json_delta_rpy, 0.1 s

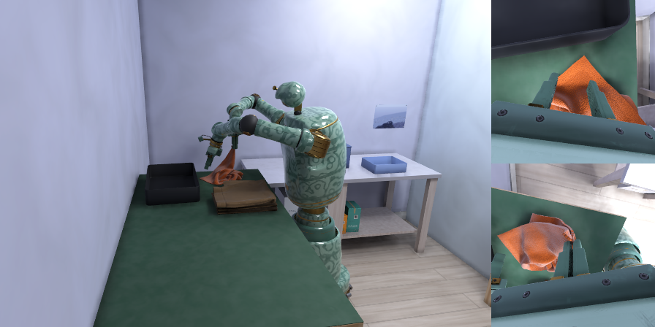R 398 -272 156, -1 0 -100, -90 -43 1, 3. L 565 -146 89, 32 -11 -94, -34 -94 0, 48. Base. Camera 689 1661 677, -17 -94 -30, -98 18 1

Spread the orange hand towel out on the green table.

{"left": {"position": {"x": 1.3, "y": -1.5, "z": -0.7}}}
